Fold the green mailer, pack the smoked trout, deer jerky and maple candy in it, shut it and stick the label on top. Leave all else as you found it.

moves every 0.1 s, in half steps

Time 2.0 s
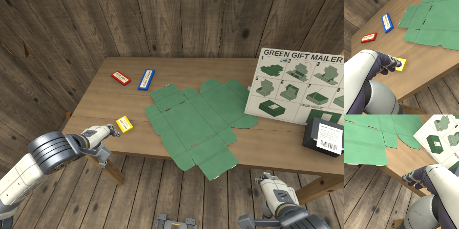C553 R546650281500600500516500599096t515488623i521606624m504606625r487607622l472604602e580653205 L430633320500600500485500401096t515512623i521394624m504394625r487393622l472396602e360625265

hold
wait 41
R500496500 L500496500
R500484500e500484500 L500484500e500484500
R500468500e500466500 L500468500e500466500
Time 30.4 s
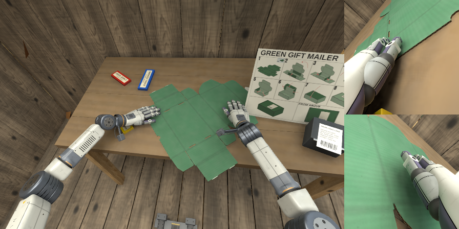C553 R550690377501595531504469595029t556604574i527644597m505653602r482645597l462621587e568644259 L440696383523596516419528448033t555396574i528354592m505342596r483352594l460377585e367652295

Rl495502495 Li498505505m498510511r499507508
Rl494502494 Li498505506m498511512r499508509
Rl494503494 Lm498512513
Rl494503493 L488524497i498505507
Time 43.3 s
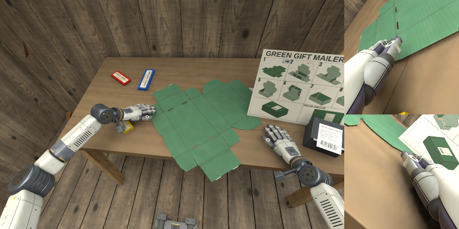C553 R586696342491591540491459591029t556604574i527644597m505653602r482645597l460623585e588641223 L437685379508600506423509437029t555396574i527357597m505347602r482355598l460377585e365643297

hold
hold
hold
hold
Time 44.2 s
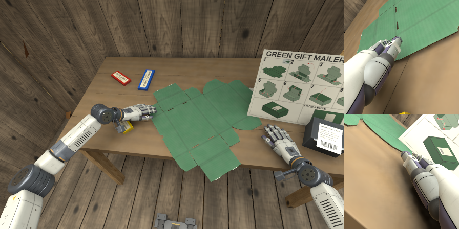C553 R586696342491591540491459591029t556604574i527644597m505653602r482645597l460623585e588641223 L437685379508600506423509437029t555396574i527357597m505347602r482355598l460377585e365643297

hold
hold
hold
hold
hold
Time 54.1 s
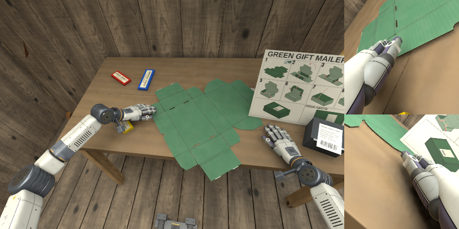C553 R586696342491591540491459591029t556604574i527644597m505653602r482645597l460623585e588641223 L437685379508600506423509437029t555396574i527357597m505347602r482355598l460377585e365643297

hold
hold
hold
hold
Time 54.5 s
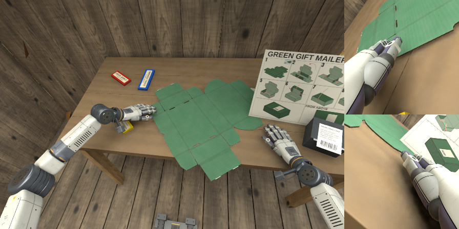C553 R586696342491591540491459591029t556604574i527644597m505653602r482645597l460623585e588641223 L437685379508600506423509437029t555396574i527357597m505347602r482355598l460377585e365643297

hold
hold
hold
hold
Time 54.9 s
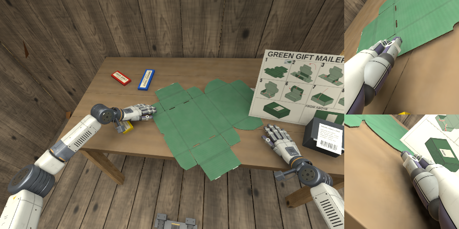C553 R586696342491591540491459591029t556604574i527644597m505653602r482645597l460623585e588641223 L437685379508600506423509437029t555396574i527357597m505347602r482355598l460377585e365643297

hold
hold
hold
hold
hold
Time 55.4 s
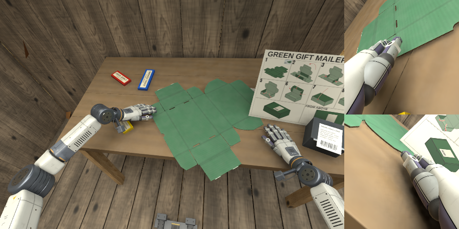C553 R586696342491591540491459591029t556604574i527644597m505653602r482645597l460623585e588641223 L437685379508600506423509437029t555396574i527357597m505347602r482355598l460377585e365643297

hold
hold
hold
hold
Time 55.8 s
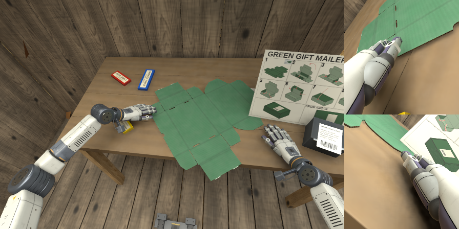C553 R586696342491591540491459591029t556604574i527644597m505653602r482645597l460623585e588641223 L437685379508600506423509437029t555396574i527357597m505347602r482355598l460377585e365643297

L530502490503500495500
L559506481507502493500
R500500500 L575508474509502489500e513514501
L574508476509502489500
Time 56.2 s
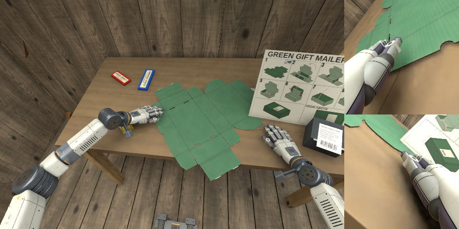C553 R586696342491591540491459591029t556604574i527644597m505653602r482645597l460623585e588641223 L448686376513599510424517438029t555396574i527357597m505347602r482355598l460377585e366645297

L571512476509502489500
L565518479508502491500
L541528488506502494500
L518540495
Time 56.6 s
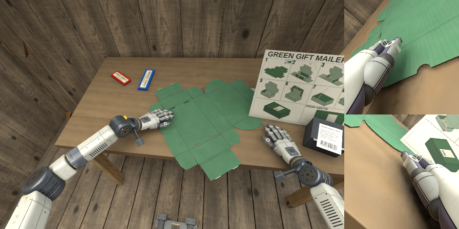C553 R586696342491591540491459591029t556604574i527644597m505653602r482645597l460623585e588641223 L460691372518597515424524440029t555396574i527357597m505347602r482355598l460377585e370650297

L501548498
L500546500
L500536500r501499499
L498528499m500504505
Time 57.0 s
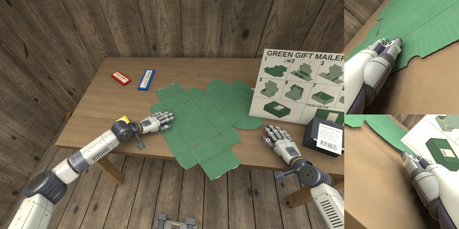C553 R586696342491591540491459591029t556604574i527644597m505653602r482645597l460623585e588641223 L460696373521596518425528440033t555396574i527353592m504342596r482351593l460377585e371653296

Li500502503
Li500504506r500503503
Li500504505m500506507
Li500506507m500506508r500504504
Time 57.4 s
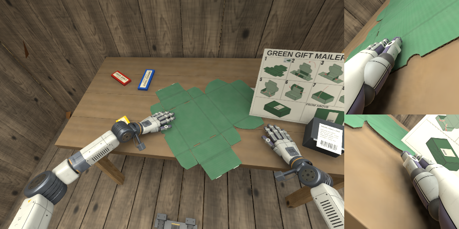C553 R586696342491591540491459591029t556604574i527644597m505653602r482645597l460623585e588641223 L460696373522596518425528441033t555396574i527353593m504342596r482352593l460377585e371654295

Li500506507m500507509r500505505
Li500508509m500508509r500504504
Li500508509m500508510r500504504
Li500505505m501509510r500502503
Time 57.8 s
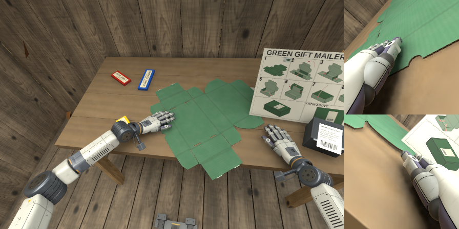C553 R586696342491591540491459591029t556604574i527644597m505653602r482645597l460623585e588641223 L461695373522596518425529441031t555396574i527356596m504344599r482355596l460377585e371654295

Li500508508m501509510
Li500505504m501507508r500502503
Li500508507m500509509r501505505
Li500508507r501505505
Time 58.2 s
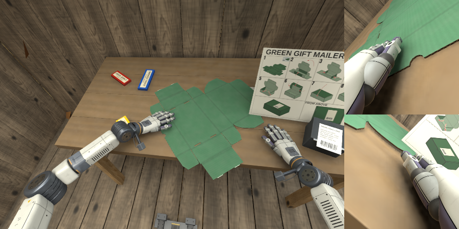C553 R586696342491591540491459591029t556604574i527644597m505653602r482645597l460623585e588641223 L461695373523596519425530441030t555396574i527357598m504346601r482356598l460377585e371654295

Li500504502m500509509r501505506
Li500502500m500509509r500503504
Li500502499
Li500501500
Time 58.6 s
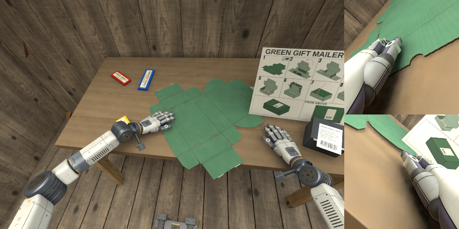C553 R586696342491591540491459591029t556604574i527644597m505653602r482645597l460623585e588641223 L460695373523596519425529441030t555396574i527357595m504345600r483355597l460377585e371654295

Li500499498
Li500502503m500511511
Lr500505506
hold
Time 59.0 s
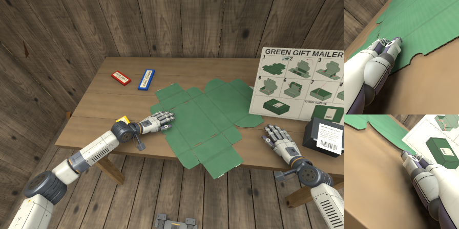C553 R586696342491591540491459591029t556604574i527644597m505653602r482645597l460623585e588641223 L460695373522596519425529441031t555396574i527356595m504345599r483354597l460377585e371654295

Li499503504m500511512
Lr500506506
Li499503504
Lm500513514r500505505
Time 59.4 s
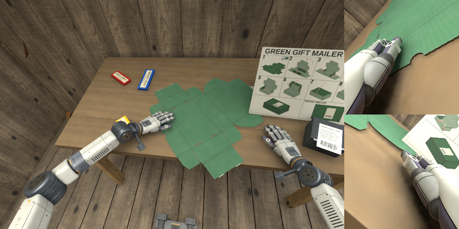C553 R586696342491591540491459591029t556604574i527644597m505653602r482645597l460623585e588641223 L460695373522596519425529441030t555396574i527356595m504345600r482355597l460377585e371654295

Li500502503r500505506
Lm500514514
Li500503504
Li499504505
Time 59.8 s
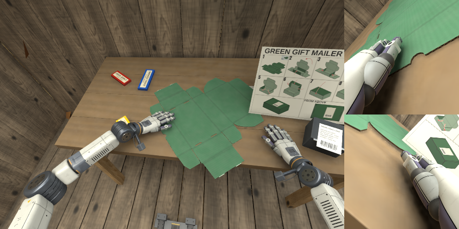C553 R586696342491591540491459591029t556604574i527644597m505653602r482645597l460623585e588641223 L461695373523595519425530441030t555396574i527356596m504346601r483355598l460377585e371654295

Lm500513513r500506506
hold
Lr500505505
Lm501513513r500504504
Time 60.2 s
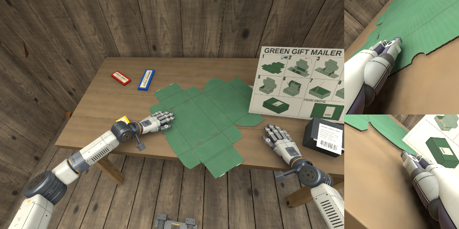C553 R586696342491591540491459591029t556604574i527644597m505653602r482645597l460623585e588641223 L461695373523595519425530441030t555396574i527356597m504346601r482356598l460377585e371654295

hold
Li500503504
hold
Li500503503
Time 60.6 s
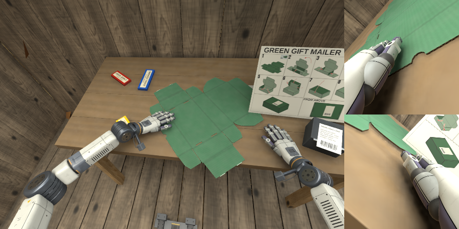C553 R586696342491591540491459591029t556604574i527644597m505653602r482645597l460623585e588641223 L461695373523595519425530441030t555396574i527356597m505346601r483356598l460377585e370654295

Li500505505r499504504
hold
Li500504503m500514513
hold
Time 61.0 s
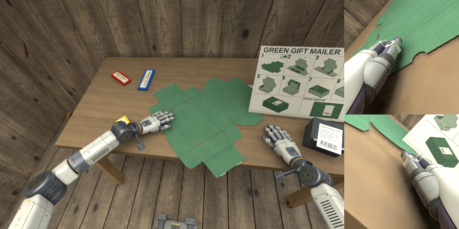C553 R586696342491591540491459591029t556604574i527644597m505653602r482645597l460623585e588641223 L461695373523595519425530441030t555396574i527357597m505346601r482356598l460377585e371654295

hold
Li499502503m500514513r500503503
hold
hold
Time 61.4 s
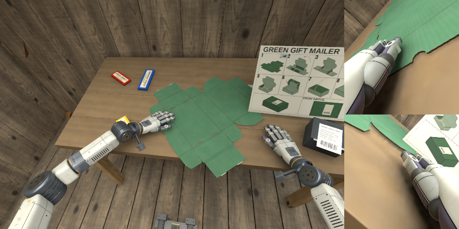C553 R586696342491591540491459591029t556604574i527644597m505653602r482645597l460623585e588641223 L461695373523595519425530441030t555396574i527356597m505346601r482356598l460377585e371654295

Li500503504m500515513
Lm499515514r501503504
hold
Lm499516515
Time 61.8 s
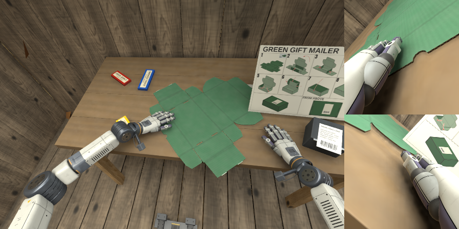C553 R586696342491591540491459591029t556604574i527644597m505653602r482645597l460623585e588641223 L461695373523595519425530441030t555396574i527356597m505346601r482355598l460377585e370654295

Li500503503
hold
Lr500503503
hold
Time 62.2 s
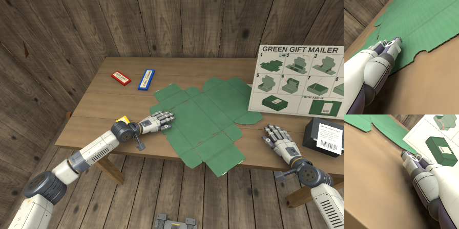C553 R586696342491591540491459591029t556604574i527644597m505653602r482645597l460623585e588641223 L461695373523595519425530441029t555396574i527357597m505346601r482356598l460377585e371654295

Li500503503m499516515
hold
hold
hold
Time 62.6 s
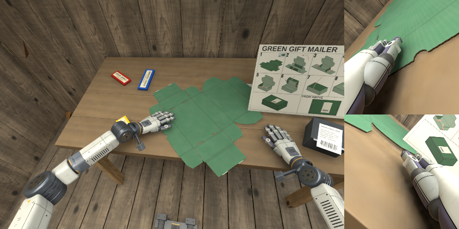C553 R586696342491591540491459591029t556604574i527644597m505653602r482645597l460623585e588641223 L461695373523595519425530441029t555396574i527357597m504346601r482356598l460377585e370654295

Lr500502502
hold
hold
Lm499516516
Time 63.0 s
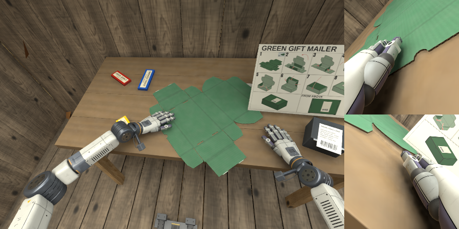C553 R586696342491591540491459591029t556604574i527644597m505653602r482645597l460623585e588641223 L461695373523595519425530441030t555396574i527357597m504346601r482356598l460377585e370654295

hold
Li500503504m499517516
hold
Lm499518516
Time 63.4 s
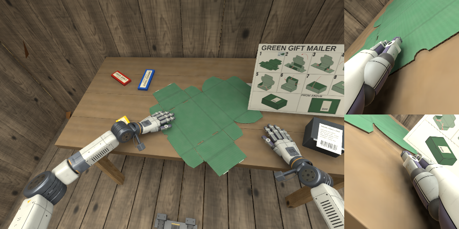C553 R586696342491591540491459591029t556604574i527644597m505653602r482645597l460623585e588641223 L461695373523595519425530441030t555396574i527357597m504346602r482356598l460377585e370654295

Li500503503m499517515
Li500502502r500501502
hold
Lr500501501
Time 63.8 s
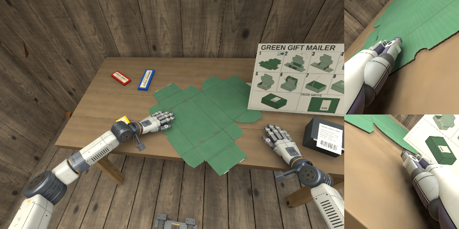C553 R586696342491591540491459591029t556604574i527644597m505653602r482645597l460623585e588641223 L461695373523595519425530441030t555396574i527357597m504346602r482355598l460377585e370654295

Lr501502502
Lm500517515r501500500
Lr500501501
hold
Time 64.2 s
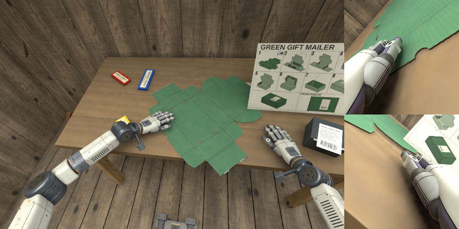C553 R586696342491591540491459591029t556604574i527644597m505653602r482645597l460623585e588641223 L461695373523595519425530441030t555396574i527356597m504346601r483355597l460377585e370654295

hold
hold
Lm500517516
hold
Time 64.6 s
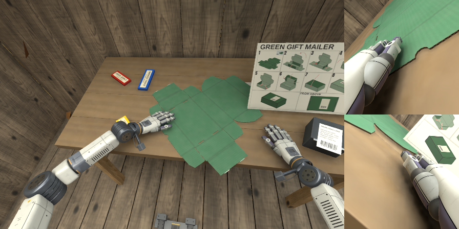C553 R586696342491591540491459591029t556604574i527644597m505653602r482645597l460623585e588641223 L461695373523595519425530441030t555396574i527356597m504346601r482355597l460377585e371654295

hold
Li500503503m499518516
hold
Lm499518517
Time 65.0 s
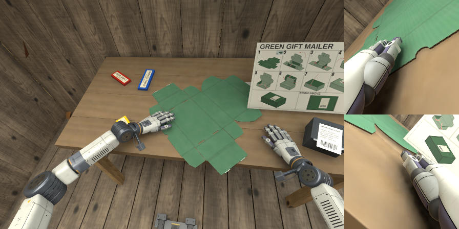C553 R586696342491591540491459591029t556604574i527644597m505653602r482645597l460623585e588641223 L461695373523595519425530441030t555396574i527357597m504346601r482355597l460377585e371654295

hold
hold
hold
Lm500518516
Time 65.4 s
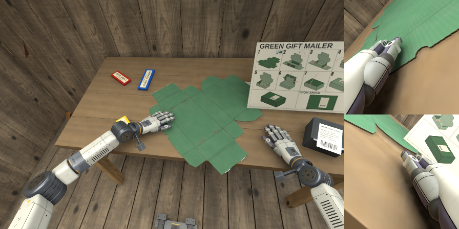C553 R586696342491591540491459591029t556604574i527644597m505653602r482645597l460623585e588641223 L461695373523595519425530441030t555396574i527357597m504346601r482355597l460377585e370654295

hold
hold
Lm499519516
hold
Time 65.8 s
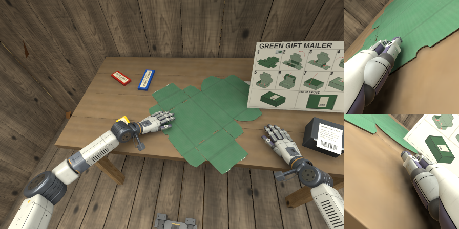C553 R586696342491591540491459591029t556604574i527644597m505653602r482645597l460623585e588641223 L461695373523595519425530441029t555396574i527357597m504346601r482355597l460377585e370654295

hold
Li500502503
Lm500519517
Lr500501501
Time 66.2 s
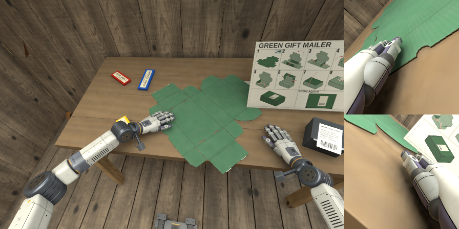C553 R586696342491591540491459591029t556604574i527644597m505653602r482645597l460623585e588641223 L461695373523595519425530441030t555396574i527356597m504347601r482355597l460377585e371654295

hold
hold
hold
hold
